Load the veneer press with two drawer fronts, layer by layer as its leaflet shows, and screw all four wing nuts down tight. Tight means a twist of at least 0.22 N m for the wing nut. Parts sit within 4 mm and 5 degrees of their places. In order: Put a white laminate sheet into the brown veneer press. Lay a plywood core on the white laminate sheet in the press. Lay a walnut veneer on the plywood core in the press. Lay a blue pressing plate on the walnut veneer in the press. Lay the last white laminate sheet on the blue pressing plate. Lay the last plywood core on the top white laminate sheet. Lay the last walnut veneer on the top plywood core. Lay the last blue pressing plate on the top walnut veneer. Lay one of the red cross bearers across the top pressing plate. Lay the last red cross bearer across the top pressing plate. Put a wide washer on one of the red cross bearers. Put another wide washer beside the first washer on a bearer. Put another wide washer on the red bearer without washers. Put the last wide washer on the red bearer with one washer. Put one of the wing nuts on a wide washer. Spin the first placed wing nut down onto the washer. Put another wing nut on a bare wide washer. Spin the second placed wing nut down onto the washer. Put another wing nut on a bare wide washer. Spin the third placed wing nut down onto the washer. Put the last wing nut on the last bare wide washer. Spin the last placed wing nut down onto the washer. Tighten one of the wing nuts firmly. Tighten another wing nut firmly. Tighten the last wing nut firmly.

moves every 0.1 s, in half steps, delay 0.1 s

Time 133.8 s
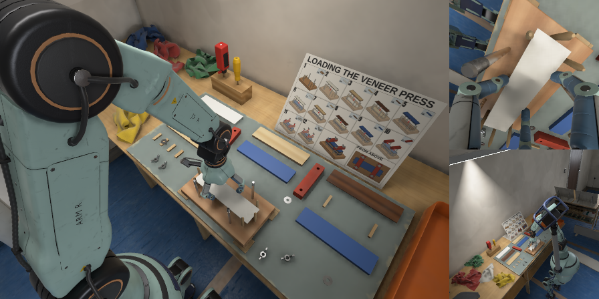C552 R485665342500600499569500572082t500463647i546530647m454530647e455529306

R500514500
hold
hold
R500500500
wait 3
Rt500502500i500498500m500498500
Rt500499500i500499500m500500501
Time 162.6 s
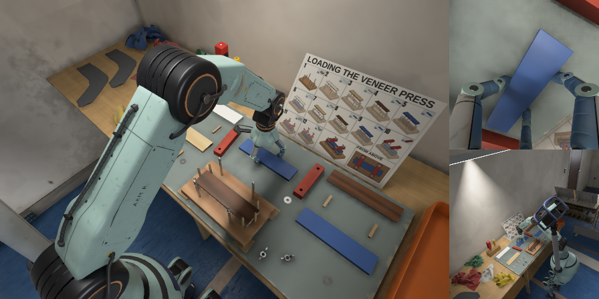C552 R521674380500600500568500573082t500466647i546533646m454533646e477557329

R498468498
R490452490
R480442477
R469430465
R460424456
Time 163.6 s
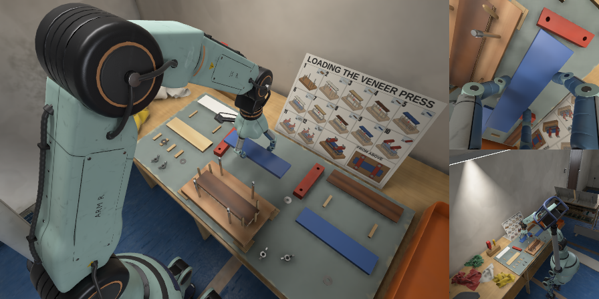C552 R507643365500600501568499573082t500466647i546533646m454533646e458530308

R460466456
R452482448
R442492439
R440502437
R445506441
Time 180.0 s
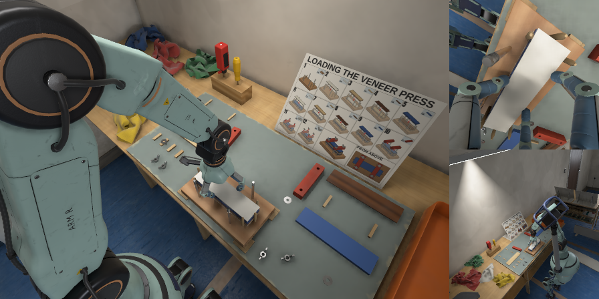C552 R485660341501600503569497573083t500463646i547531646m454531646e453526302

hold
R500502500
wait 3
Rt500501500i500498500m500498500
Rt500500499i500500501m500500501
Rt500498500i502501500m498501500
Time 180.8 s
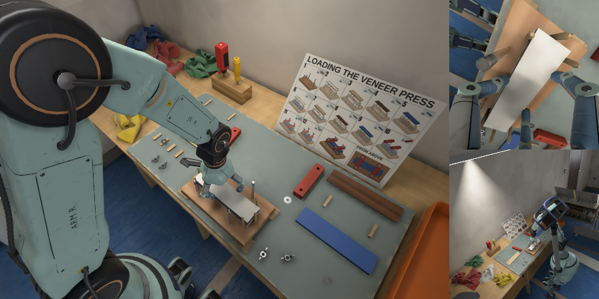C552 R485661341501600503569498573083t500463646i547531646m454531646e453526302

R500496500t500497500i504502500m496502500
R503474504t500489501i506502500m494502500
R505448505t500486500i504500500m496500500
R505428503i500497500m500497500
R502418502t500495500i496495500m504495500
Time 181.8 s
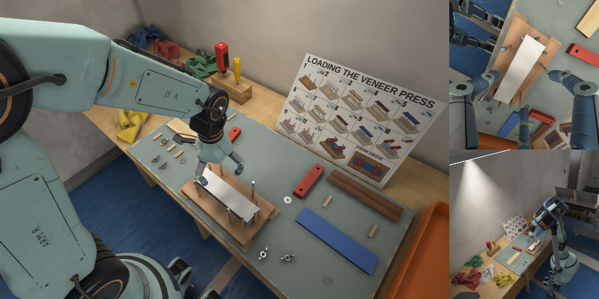C552 R484638345501600503569497573091t500447647i546527646m453527647e442521290

R461498580
R457502591
R456506593500500502500
R457520591
R460534584
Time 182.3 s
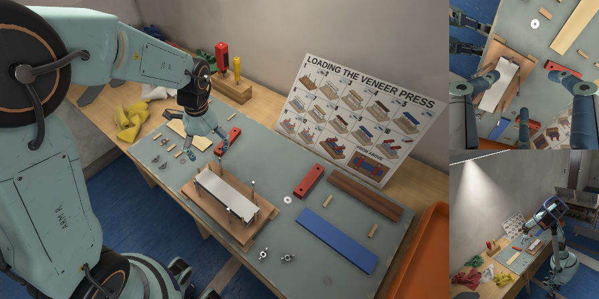C552 R474637366501600502569498573091t500447647i546527646m454527647e445524300

R462544582500500500500
R460552584
R458556587
R458556587
R460556584500498502500
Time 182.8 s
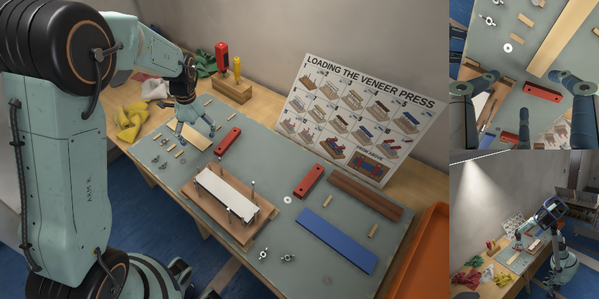C552 R463649389501600501569499573091t500447647i546527646m454527647e447534321

R460556584
R461554580
R466548573
R474538559
R481528542
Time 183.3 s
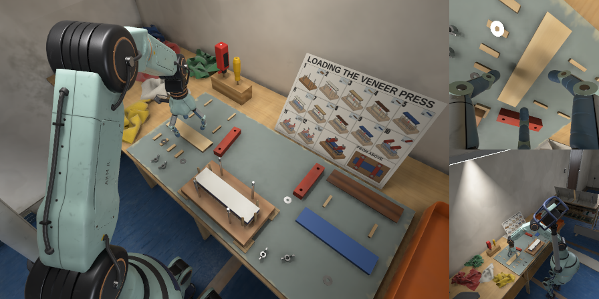C552 R452664412500600500568500573091t500447647i546527646m454527647e444552343

R490516522
hold
hold
hold
hold
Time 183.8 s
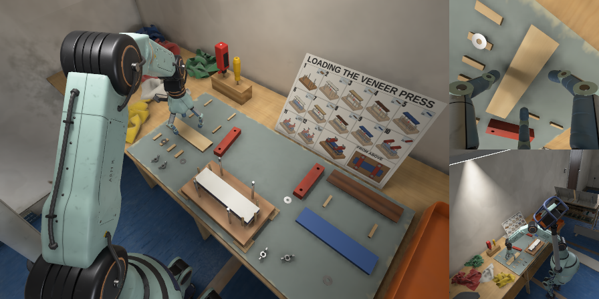C552 R450667416500600500568500573091t500447647i546527646m454527647e443555345

hold
R500500500
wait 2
R496518503500502500500
R494536503
R496538501
R498526500
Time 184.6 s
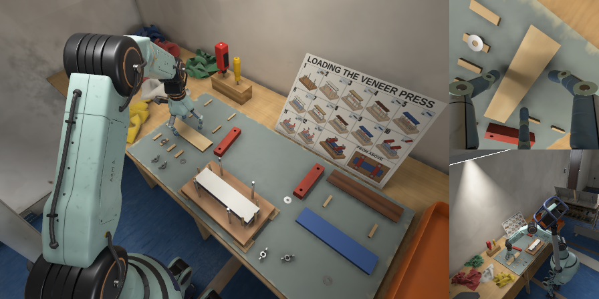C552 R449671417500600500569500573091t500447647i546527646m454527647e443558347

R500514500
hold
hold
hold
Rt500514500
hold
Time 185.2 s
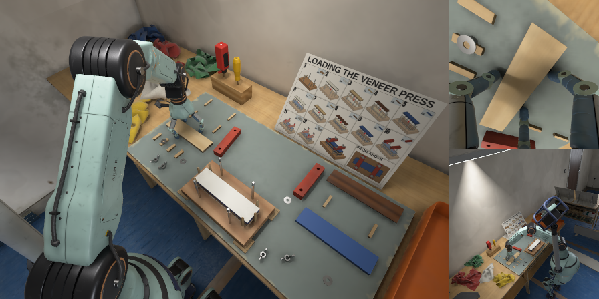C552 R449674417500600501569500573091t500447647i546527646m454527647e443559348

Rt500514500
Rt500513499
Rt500514498
R500500500t500516497
Rt500517496
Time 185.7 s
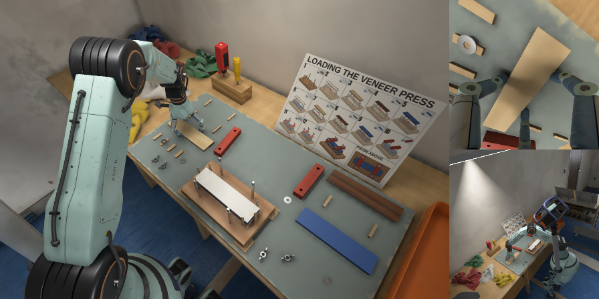C552 R449674417500600501569500573082t500462647i546530646m454529647e443559348

Rt500518495
hold
Rt500516494
hold
hold
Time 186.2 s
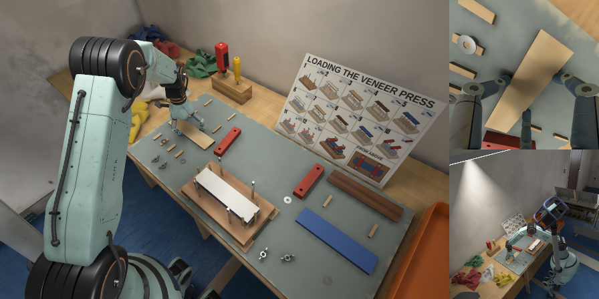C552 R449674417500600501569500573082t500467647i546534646m454533646e443559348

R500484500
R503466495
R507448482
R515436469498500500500
R522426453
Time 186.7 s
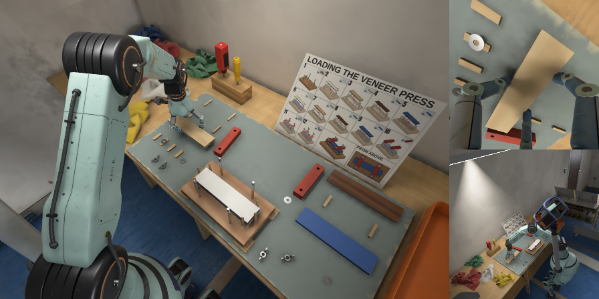C552 R450668415500600501569500573082t500467646i546535646m454534646e443554344

R528424440
R531422434
R532422431
R531426436
R530432438
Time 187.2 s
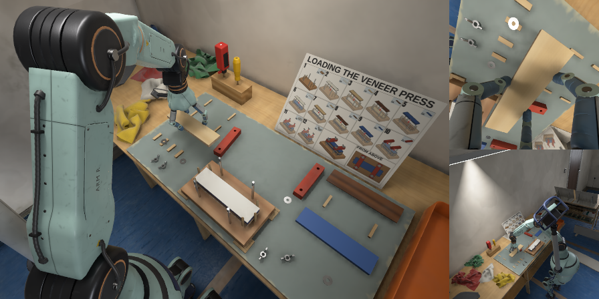C552 R457647400500600501569500573082t500467646i546535646m454534646e445538327

R528452440
R528470438
R534486427
R542496413
R544500405
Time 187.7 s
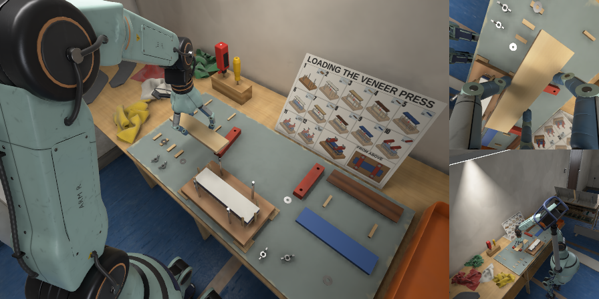C552 R465636382500600501569500573082t500468646i546535646m454534646e445528310

R544500403
R544498403
R544500405
R541504411
R538506418
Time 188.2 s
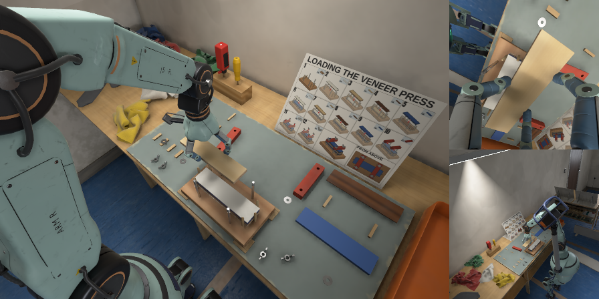C552 R478636354500600501569500573082t500468646i546535646m454534646e443521292

R529508436
R522510451
R512520476
R503532493
R500540500
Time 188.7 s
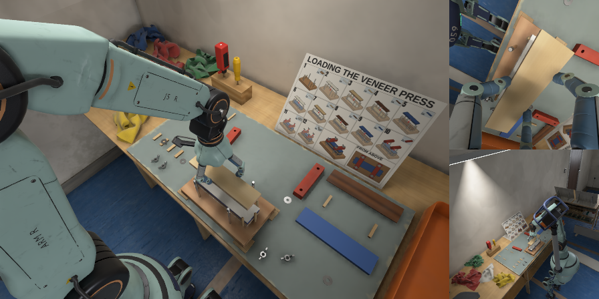C552 R484639341500600501569500573082t500468646i546535646m454534646e442520289

R500542500
R500536500
R500526500
R500512500
R500504500
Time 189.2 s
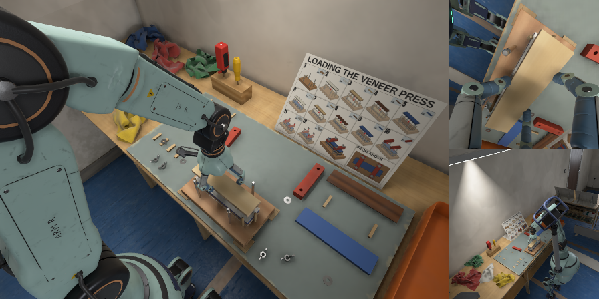C552 R484650341500600500569500573082t500468646i546535646m454534646e447523295

hold
hold
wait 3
R498502500502500500500
R498506500
R500510500502498500500
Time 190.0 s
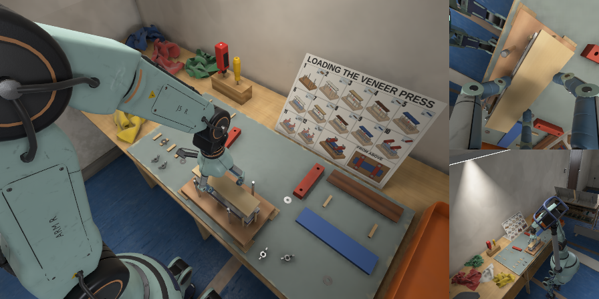C552 R484650341500600501569499573082t500468646i546535646m454534646e447523295

R500514500
R500520500
R500524500
R500522500
R500518500
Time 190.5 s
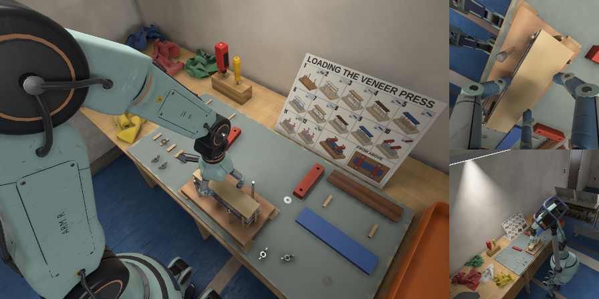C552 R484655341500600501568499573082t500468646i546535646m454534646e450524298

R498512500
R498510500
hold
hold
hold
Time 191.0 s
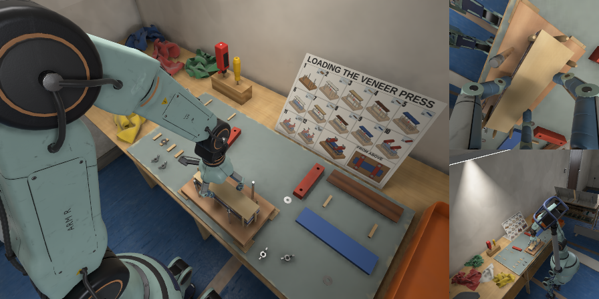C552 R484658341500600502568499573082t500468646i546535646m454534646e451525300

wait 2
Rt500499500i500496500m500496500
Rt500499500i500500501m500500501
Rt500499500i502501500m498501500
R500500498t500498500i504502500m496503500
Rt500488500i508502500m492502500
R502496500t500480500i508500500m492499500
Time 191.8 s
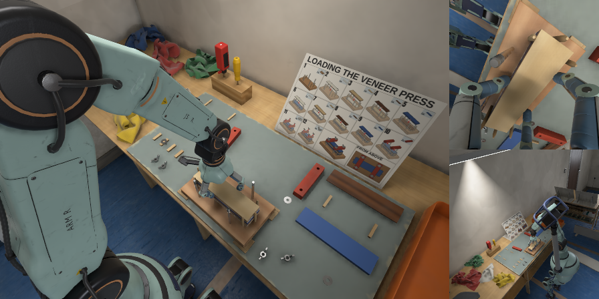C552 R484658341500600502568499573087t500465646i547536646m452535647e451525300

R507478507t500485500i506497500m497496500
R510456512t500493500i501495500m502494500
R508434509i497495500m506494500
R504424501i494495500m507494500
R508430501500502500500i492495500m506496500
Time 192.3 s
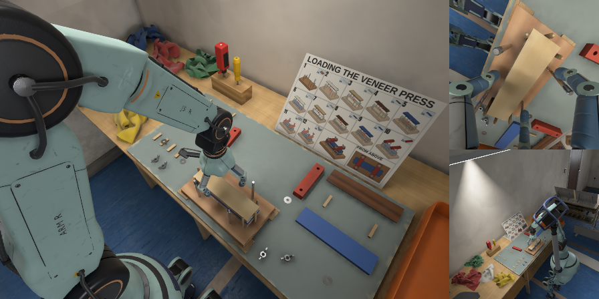C552 R485649342500600502568499573101t500447647i554532646m448531647e448523296

R514448500500506500500i494496500
R535466500500520500500
R553484501498536500500
R571496500498556500500i499499500
R579500498500572500500
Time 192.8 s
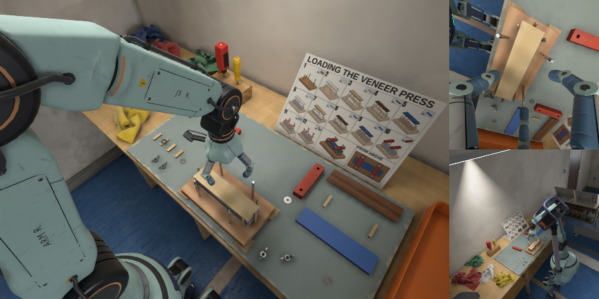C552 R492637342500600502578499562091t500447647i546527646m454527647e445521291

R583500497500578498500
R583500497500578498500
R583502497500580498500
R581506498500580498500
R583514499500578498500
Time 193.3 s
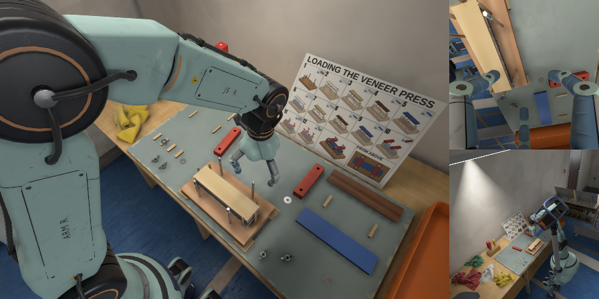C552 R514637341500600501600500496090t500447647i546527646m454527647e456526297

R581524498500576498500
R583532497500580498500
R583536497500580498500
R581536498500578498500
R581536498502578498500
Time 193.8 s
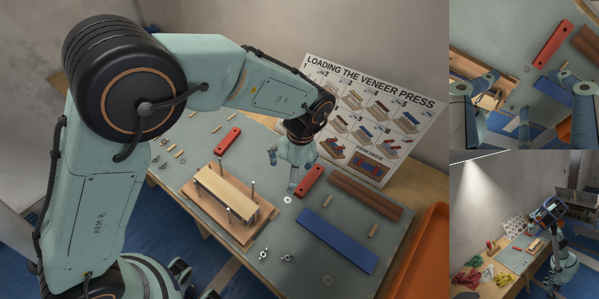C552 R539644341500600499565500424090t500447647i546527646m454527647e476538305

R583536499502578498500
R583536499500578498500
R583536497500580498500
R583538497499580496500
R583538497499578496500
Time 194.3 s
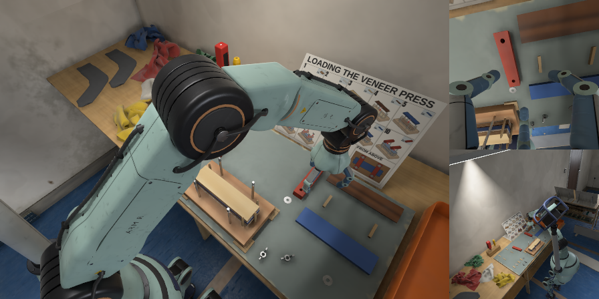C552 R559653340499600499504499400090t500447647i546527646m454527647e490551307

R583536499500576498500
R583536499502574498500
R581536498501568496500
R567530500500544498500
R551522501500520498500
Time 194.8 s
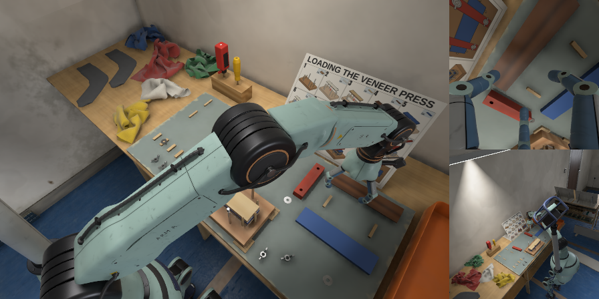C552 R583663339499600499435499424090t500447647i546527646m454527647e508579308

R529512501
R508504501502502498500
R500500500
hold
hold
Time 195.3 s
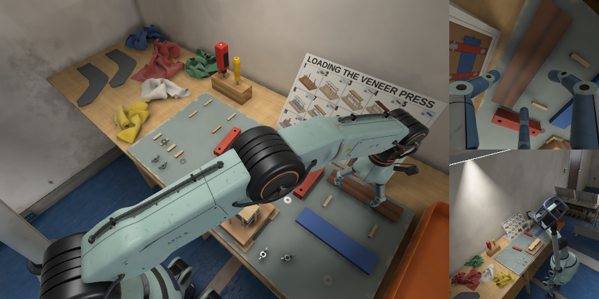C552 R588666339500600500431500427090t500447647i546527646m454527647e510584308

hold
hold
R500520502
R500540502
R500542502
R500530500
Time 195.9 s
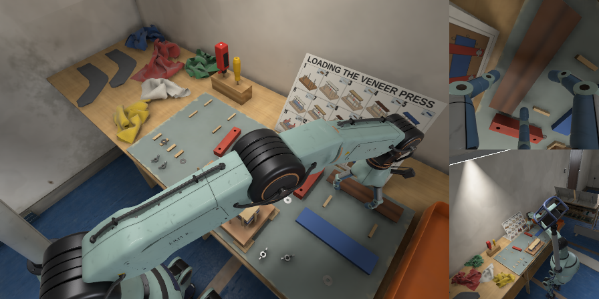C552 R589671339500600500431500427090t500447647i546527646m454527647e510586308

R500516500
hold
hold
hold
Rt500510500
hold
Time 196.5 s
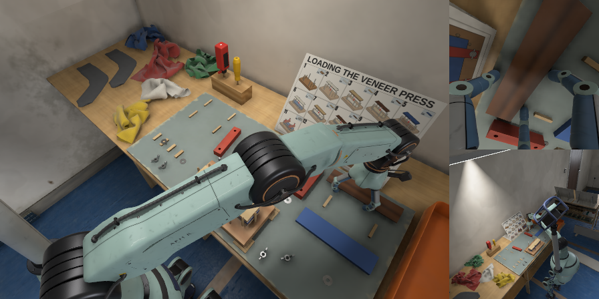C552 R589674340500600500431500427090t500447647i546527646m454527647e511588309

Rt500509500
Rt500508500
Rt500508500
Rt500508499
Rt500509499
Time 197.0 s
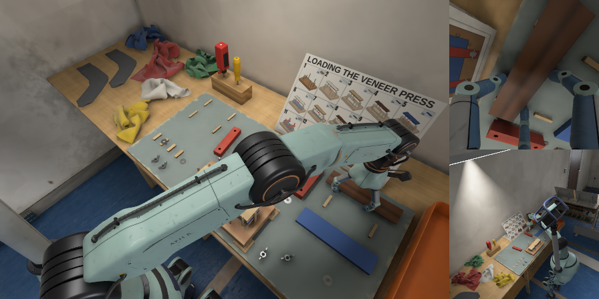C552 R589674340500600500431500427083t500459647i546528646m454528647e511588309

Rt500510498
Rt500510498
Rt500511498
hold
hold
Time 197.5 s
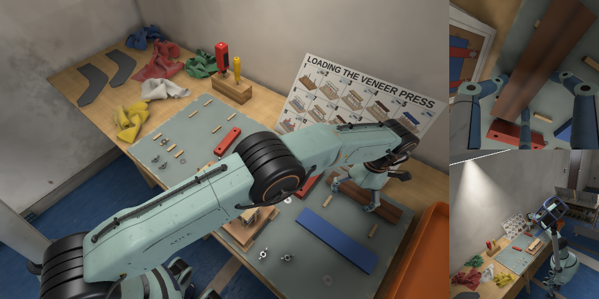C552 R589674339500600500431500427082t500463647i546530646m454530647e511588309

R500482500
R496464499500498500500
R479452498500490500500
R463452498500480500500
R453458498500464500500
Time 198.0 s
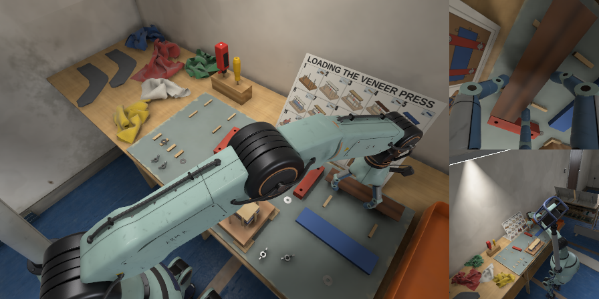C552 R586666339500600500435500424082t500463647i546531646m454531647e509582308

R447466497500452500500
R446472495498448502500
R446474495498448502500
R447476497500448502500
R447474499500448502500
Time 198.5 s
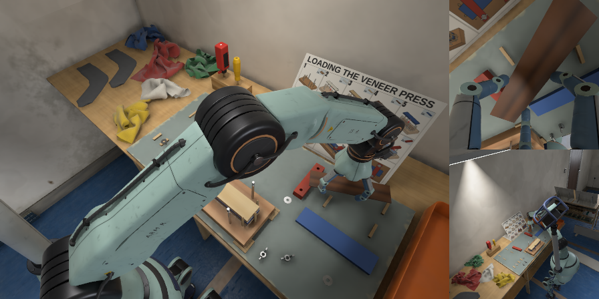C552 R570657338501600500480500402082t500463647i546531646m454531647e497559307

R449474497500446502500
R449476497500448500500
R449476497498448500500
R449476497498448502500
R447476497500446502500
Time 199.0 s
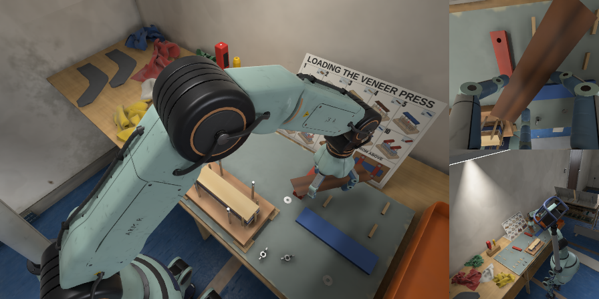C552 R558651338501600500524500403082t500463647i546531646m454531647e488549306

R449476497500448502500
R449474497498448502500
R449474497498446502500
R447476497500446500500
R449476497500448500500
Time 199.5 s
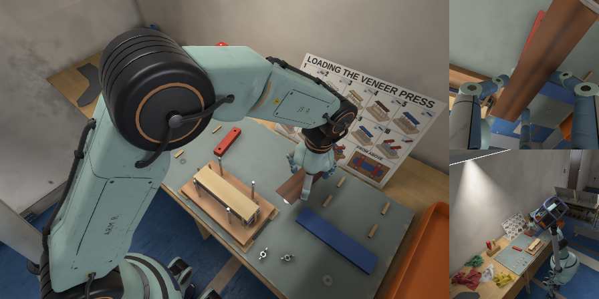C552 R542644337501600500572499430082t500463647i546531646m454531647e475537303

R449476497500448502500
R449476497498448502500
R449476497498448502500
R449478497500448502500
R449486497500448502500
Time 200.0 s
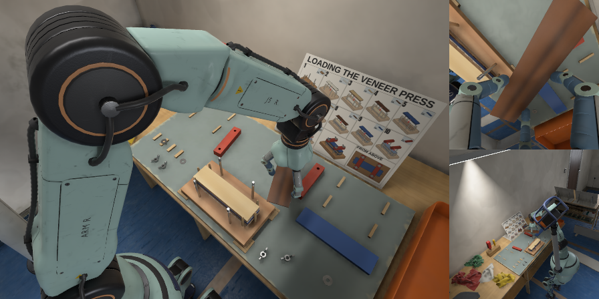C552 R528638336501600501596499473082t500463647i546531646m454531647e464529299

R449492497500446500500
R449496497500448500500
R449498497500448502500
R449498497498448502500
R449498497498446502500
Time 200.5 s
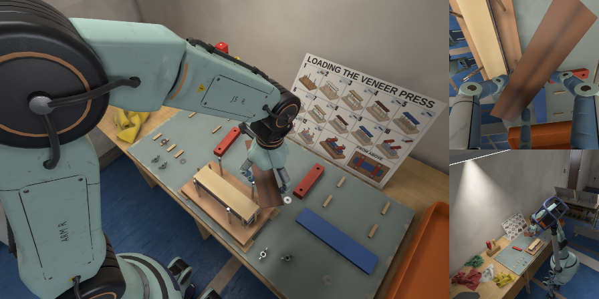C552 R515637335501600501599499517082t500463647i546531646m454531647e456525295

R447500497500446502500
R447502497500448502500
R445506498500448500500
R445510498500452500500
R447512497500466502500
